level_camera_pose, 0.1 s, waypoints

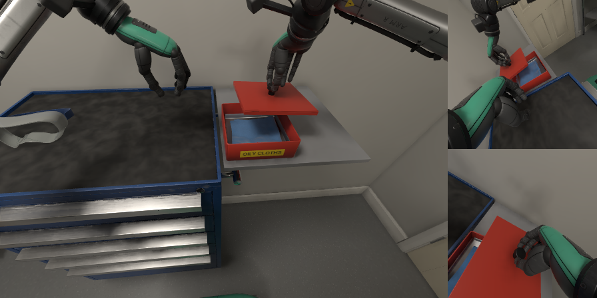R 133 216 453, -5 100 -5, 6 6 100, 20, tips 15 30 124, 22 65 126, 3 64 125, -12 60 121, -28 61 109. L -121 195 374, 4 100 1, -98 4 -18, 21, tips 15 -29 124, 21 -65 125, 4 -65 125, -13 -65 121, -28 -67 109. Base. Head -6 39. Camera 1306, 1 71 70, 100 -1 0
R533554363495600495506506600020t500500500i500500500m500500500r500500500l500500500 L470549344504600501402504482021t500500500i500500500m500500500r500500500l500500500 B500500500 E500500

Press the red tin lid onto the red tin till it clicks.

R532555358495600494505506600005t503525491i498484495m501492497 L470549344504600501402504482023i500499500m500501500 E500497
